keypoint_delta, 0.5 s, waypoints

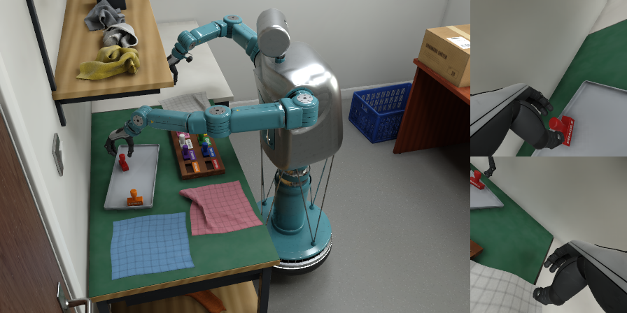R -306 964 1814, 0 100 0, -99 0 -16, 44, tips 15 17 125, 22 76 125, 4 77 125. L -433 1026 1354, -6 100 0, 98 5 -19, 44, tips 15 -17 124, 22 -76 126, 5 -76 125. Base. Camera 1901, 1 61 79, 100 -1 0

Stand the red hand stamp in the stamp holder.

R500500500t500500500i500500500m500500500 L500511501496499501505499500t500497500i499503500m500502500
